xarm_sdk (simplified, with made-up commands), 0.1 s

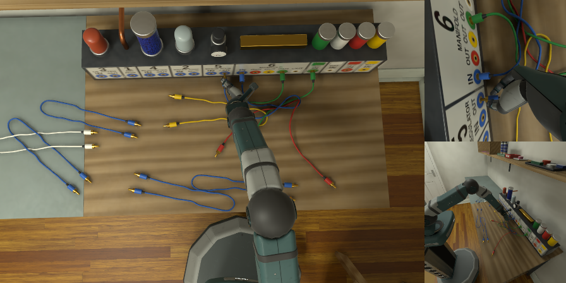R 724 250 43, 69 61 -39, -4 -50 -87, 3, tips 12 34 124, 16 58 125, 7 45 63. Base. Camera 366 235 1276, 13 2 -99, 19 -98 1
arm.set_servo_cartesian([724.3, 249.6, 43.2, -114.0, -18.4, -40.3])
arm.set_gripper_position(25)
arm.move_thumb(12.0, 33.8, 123.8)
arm.move_index(16.2, 58.4, 125.2)
arm.move_middle(6.6, 44.7, 62.8)
base.move(0.0, 0.0, 0.0)

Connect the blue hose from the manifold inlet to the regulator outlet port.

arm.set_servo_cartesian([726.4, 250.2, 47.4, -120.5, -15.3, -37.9])
arm.set_gripper_position(0)
arm.move_thumb(16.0, 46.8, 120.3)
arm.move_index(17.7, 44.8, 120.7)
arm.move_middle(6.5, 44.8, 63.5)
